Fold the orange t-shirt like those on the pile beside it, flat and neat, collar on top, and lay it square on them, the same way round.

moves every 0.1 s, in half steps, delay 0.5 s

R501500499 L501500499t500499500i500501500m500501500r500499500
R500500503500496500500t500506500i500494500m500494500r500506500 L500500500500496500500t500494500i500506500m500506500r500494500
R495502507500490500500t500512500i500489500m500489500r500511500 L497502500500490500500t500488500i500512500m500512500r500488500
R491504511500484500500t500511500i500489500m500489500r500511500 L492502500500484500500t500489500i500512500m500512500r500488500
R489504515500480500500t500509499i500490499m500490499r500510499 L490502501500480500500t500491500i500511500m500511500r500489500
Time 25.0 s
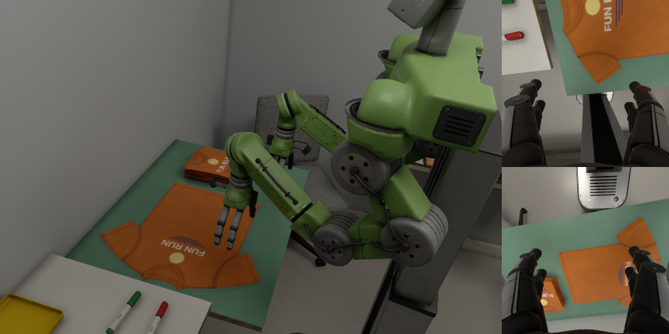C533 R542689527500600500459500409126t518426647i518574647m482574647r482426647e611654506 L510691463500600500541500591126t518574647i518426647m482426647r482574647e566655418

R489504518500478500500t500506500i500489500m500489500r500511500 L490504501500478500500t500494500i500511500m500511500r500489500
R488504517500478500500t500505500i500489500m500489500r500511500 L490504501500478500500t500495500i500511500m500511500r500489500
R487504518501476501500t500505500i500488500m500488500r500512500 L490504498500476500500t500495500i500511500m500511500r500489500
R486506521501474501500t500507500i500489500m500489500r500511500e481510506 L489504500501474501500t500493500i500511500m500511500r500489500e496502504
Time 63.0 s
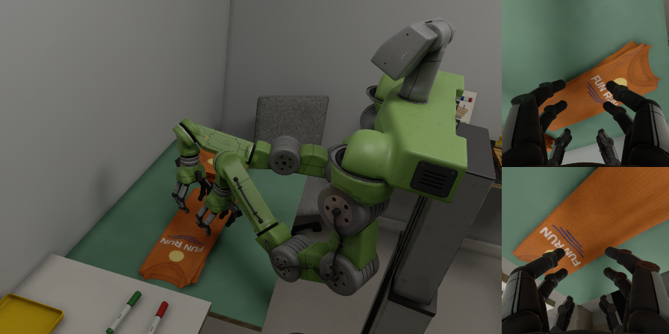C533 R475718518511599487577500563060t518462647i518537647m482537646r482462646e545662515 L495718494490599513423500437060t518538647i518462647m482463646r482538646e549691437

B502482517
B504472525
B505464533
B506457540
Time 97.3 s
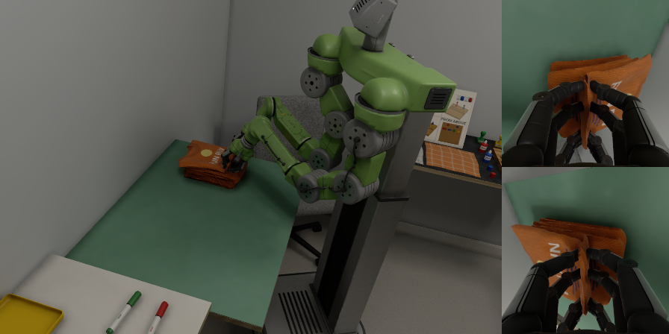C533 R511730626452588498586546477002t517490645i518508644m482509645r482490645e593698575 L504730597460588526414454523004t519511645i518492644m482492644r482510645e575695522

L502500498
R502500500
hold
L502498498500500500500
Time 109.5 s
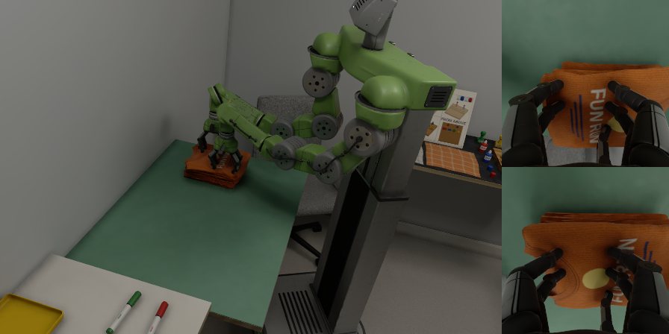C533 R484731628498600491597500475066t518459647i518541647m482541647r482460646e554684602 L498731598503600510403500526065t518540647i518459646m482460647r482540647e552674539

Rm500501501
Ri500501501
Lm500499500
Rm500501500
hold
Ri500501500
hold
Rr500499501 Lt501500500
hold
hold
hold
hold
Ri500501499m500501499r500500499
Lt500501501i500499501
Lm500500501
hold
Lt499500500
hold
Rm500501501
Ri500501501 Lt500500499i500500499
Lm500500499
Rt501500500
hold
hold
Lm500499500
hold
Rt500499500
hold
hold
Rt499499500
Lt501500501
Li500499501
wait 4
Lt499500500
Rt501500501i500501500r500500501 Li500500499m500500501
hold
Lt500500499
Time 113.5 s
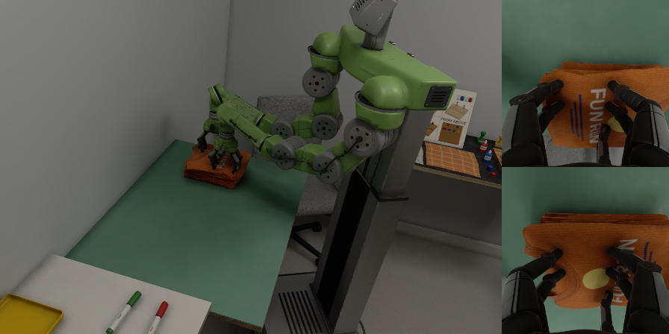C533 R484731628498600491597500475065t519460647i518541647m482541647r482459647e554684602 L498731598503599510403500526065t518541646i518459646m482459647r482540647e552674539

hold
Rt500499500
Li500500501
Rm500501500
Rt500499499m500500499r500500499 Lm500500499
Rm500500499
Rm500501500
Rm500500501
Lm500499500
Lt500501501
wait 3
Rm500501500 Lt501500500
Rt500500501
R502502498 L502502500
R502504498 L502504500m500500501
R502506500 L504506498i500500499
R504508499t500499500 L504508498
R504508498 Lt499500500
Rr500500501 Lm500499500
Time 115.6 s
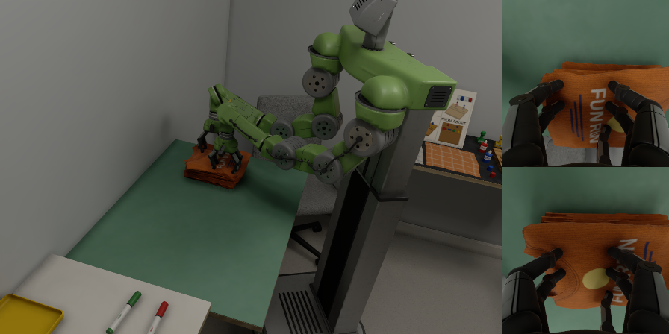C533 R484731628498600491597500475066t518460647i518541647m482541647r482459646e554684602 L498732599503600510403500526066t519541647i518459647m482459646r482540647e552674539

Ri500501500
Li500499501
Lt500499499
hold
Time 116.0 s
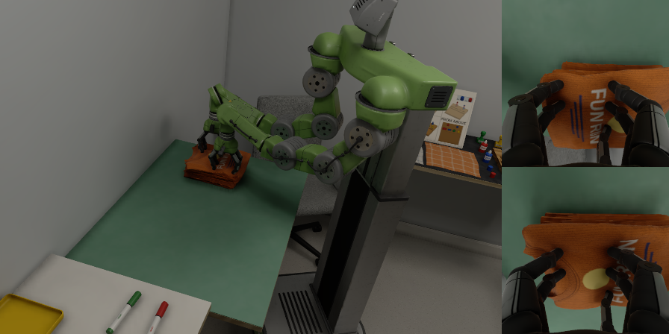C533 R484732628497600491597500475066t518459647i518541646m482540647r482459646e554685602 L499732599502599510403500525066t519541647i518460646m482460647r482541647e552674539

hold
R502504500 L502502500
R502502500 L502500500
R504498498 L502496498t500500501
R504494498r500500499 L502492498
R502492500m500501500 L502490500
R502488500 L504488499i500500501
R502486498 L504486498
R504484498 L502484498i500501500
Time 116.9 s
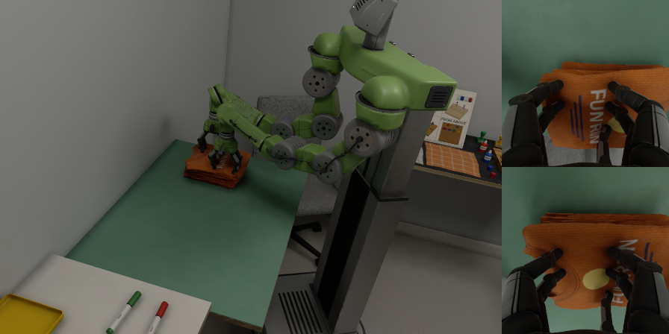C533 R484732628497600491597500475066t518460647i518541646m482541647r482460647e554684602 L498732599503600510403500525065t518540646i518459646m482459647r482541647e552674539

R504482498i500499500m500499500 L502482498
R502480498t500498500i500502500m500502500r500498501 L502480498t500502500i500498499m500498500r500502500
R502480498 L502480498
R502476500r500497500 L502478498t500502500
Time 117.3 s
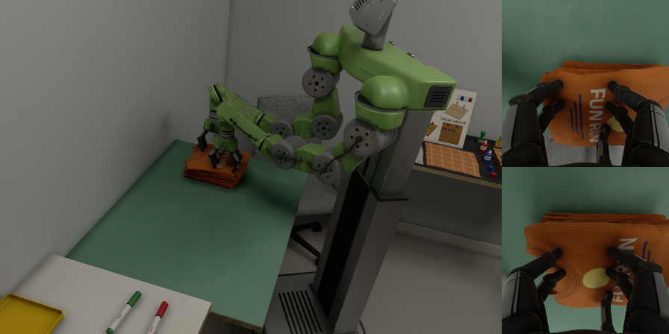C533 R484730628498600491597500475066t518459647i518541646m482541647r482460646e554683602 L499730599503599510403500526066t518541647i518459647m482459647r482541647e552673539

R502474500t500496500i500504500m500504500r500496500 L502474500t500504500i500496500m500496500r500505500
R502472500t500498500i500502500m500502500r500498500 L502472500t500502500i500498500m500498500r500502500
R504474498t500494500i500506500m500506500r500494500 L504474498t500506500i500494500m500494500r500506500
R504474498t500498500i500502500m500502500r500498500 L503476496t500502500i500498500m500498500r500502500
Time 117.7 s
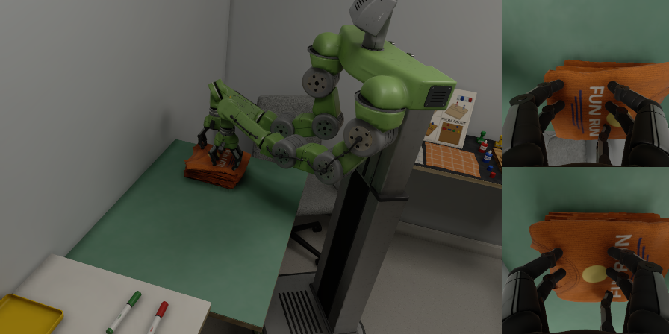C533 R484725628498600491597500475069t518458647i518542646m482542647r482458647e554681602 L498725598503599510403500526068t518542647i518458647m482458647r482542647e552672539

R506476499500500502500t500494500i500507500m500507500r500493500 L503476494t500507500i500493500m500493500r500507500
R510476503501500504500t500498500i500502500m500502500r500498500 L503476492500500502500t500502500i500498500m500498500r500502500
R517476506501500504500t500493500i500507500m500507500r500493500 L504476487502500504500t500507500i500493500m500493500r500507500
R521476507501500506500t500499500i500502500m500502500r500498500 L506476483503500506500t500501500i500498500m500498500r500502500
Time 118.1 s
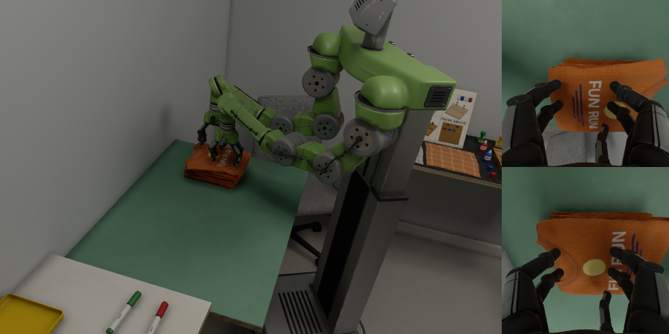C533 R484720628498600491597500475075t518454647i518545647m482545647r482455647e553678603 L498720599503599510403500525075t518545647i518455647m482455647r482545647e552669539

R525478509501500508500t500494500i500506500m500507500r500493500 L507478479503500508500t500506500i500493500m500493500r500507500
R528478511501500510500t500499500i500501500m500501500r500499500 L507480475503500510500t500501500i500499500m500499500r500501500
R532480512501500510500t500494500i500506500m500506500r500494500 L506480471503500510500t500506500i500494500m500494500r500506500
R534480514501500510500t500499500i500501500m500501500r500499500e528514494 L508480469503500510500t500501500i500499500m500499500r500501500e509504489
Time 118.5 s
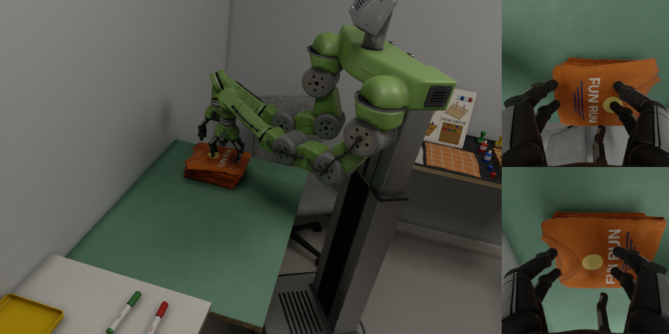C533 R485715629495599491597502475086t518449647i518550647m482550647r482450647e555676602 L499715597501599511403498526085t518551647i518450647m482450647r482550647e553669538

R539480517502500512500t500494500i500506500m500506500r500494500 L508480467504500512500t500506500i500494500m500493500r500506500
R540482517502500514500t500499500i500502500m500501500r500499500 L510482464506500513500t500501500i500499500m500498500r500501500
R540482517504500514500t500494500i500507500m500506500r500494500 L509482463504500514500t500506500i500493500m500494500r500507500
R543484519504500514500t500499500i500502500m500502500r500498500 L509484463504500514500t500501499i500498499m500499499r500502499
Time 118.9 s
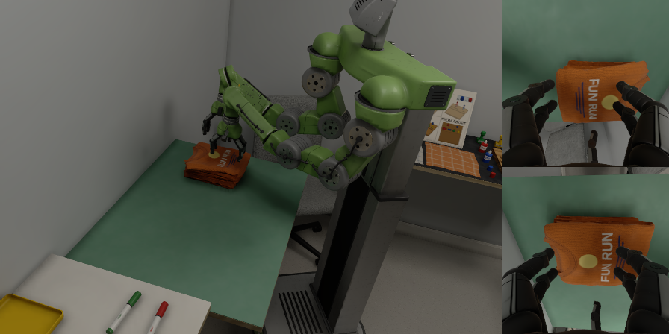C533 R490711631489599492596509475093t518445647i518554647m482555647r482445647e561676601 L499711593495599513404492525093t518554647i518445647m482446647r482554647e557672533

R545486518502498514500t500494500i500506500m500507500r500493500 L509486463506500513500t500507499i500493499m500494499r500507499
R545486518502498514500t500498499i500501499m500502499r500498499 L509486463506502513500t500502500i500499500m500498500r500501500
R543486519502500514500t500494499i500506499m500506499r500494499 L509488463504502514500t500507500i500493500m500493500r500507500
R543488519502500514500t500498500i500502500m500501500r500499500 L509490463504500514500t500501500i500500501m500499500r500501500
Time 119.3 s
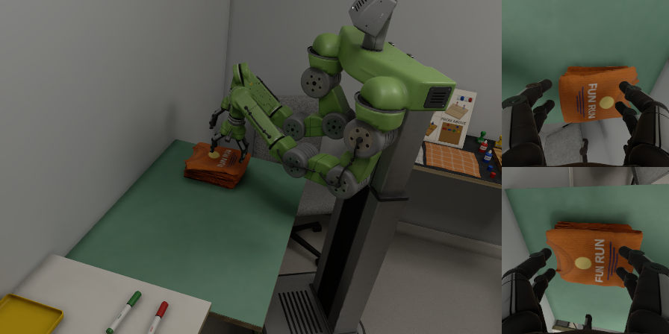C533 R499706635478597494595520475104t518440647i518560647m482559647r482441647e569679598 L501706584485597517405481525103t518559647i518441647m482440647r482559647e563676526

R541490519502500512500t500494500i500507500m500507500r500493500 L507490463504500514500t500505500i500495500m500495500r500505500
R540492517502500512500t500499500i500501500m500501500r500499500 L508490465504500512500t500501500i500499500m500499500r500501500
R538492515504500512500t500495500i500505500m500505500r500495500 L508490467504500512500t500506500i500493500m500494500r500506500
R536492516504500512500t500495500i500505500m500505500r500495500 L508492469504500512500t500505500i500494500m500494500r500506500
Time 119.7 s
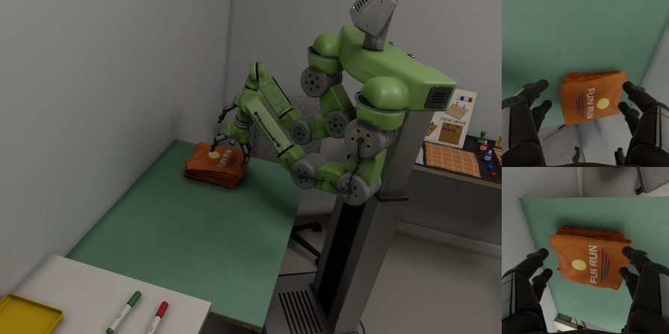C533 R507704639468595495592530476111t518436647i518563647m482564647r482436647e575681594 L502703578476595521408471525112t518564647i518436646m482436647r482564647e569680519

R523494509 L505496479503500508500
R508496501500500502500 L503498492
hold
R500500500
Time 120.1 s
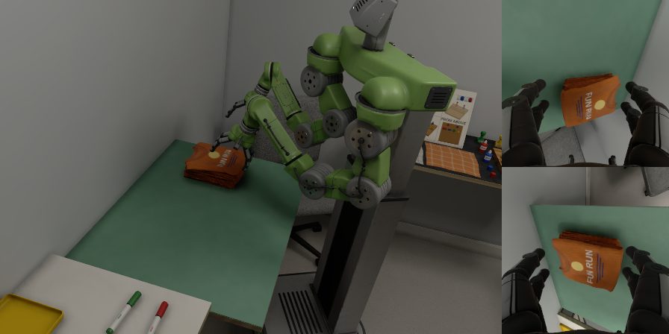C533 R515701644459591496589540477121t518431647i518568646m482568647r482431647e578683590 L503701570467591524411461524121t518569647i518432647m482432647r482568647e576685512

hold
hold
hold
hold
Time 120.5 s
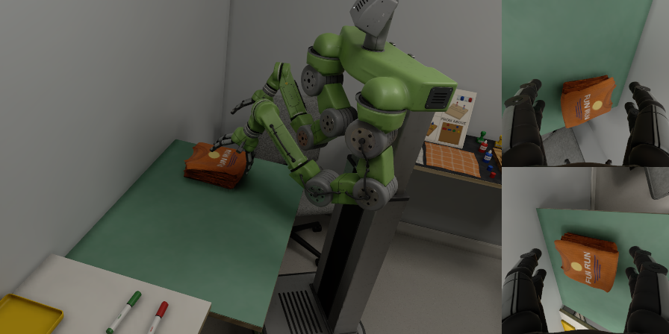C533 R519700645454589497587544477126t518426647i518574646m482574646r482426647e579683588 L504700566462589526413457523126t518574647i518426647m482425647r482575646e578686510

hold
hold
hold
hold
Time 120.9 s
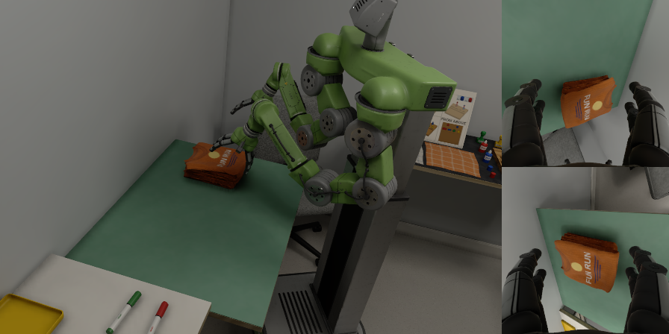C533 R519701645455589497587543477126t518426647i518574646m482574647r482426647e579683589 L503700566463589525413457523126t518574647i518426647m482426647r482574647e578686510

hold
hold
hold
hold
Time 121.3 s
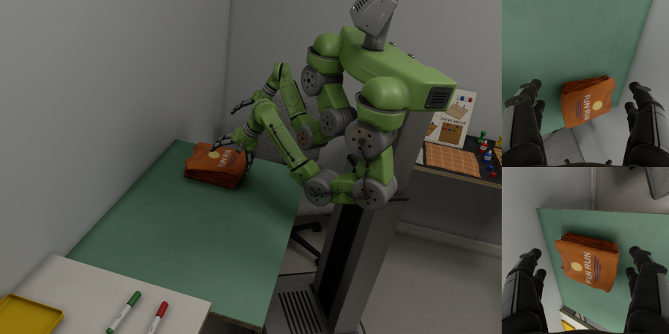C533 R519701645455589497587543477126t518426647i518574646m482574647r482426647e579683589 L503700567463589525413457523126t518574647i518426647m482426647r482574647e578686510

hold
hold
hold
hold
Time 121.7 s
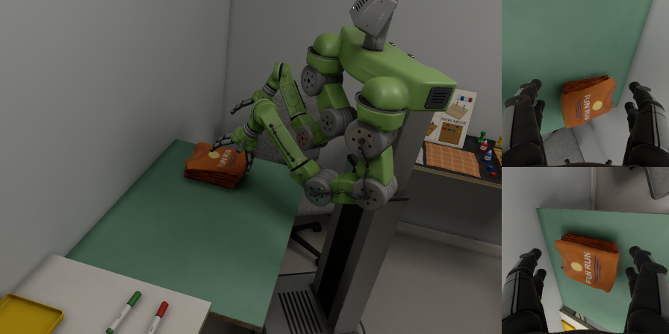C533 R519701645455589497587543477126t518426647i518574646m482574647r482426647e579683589 L503700567463589525413457523126t518574647i518426647m482426647r482574647e578686510

done
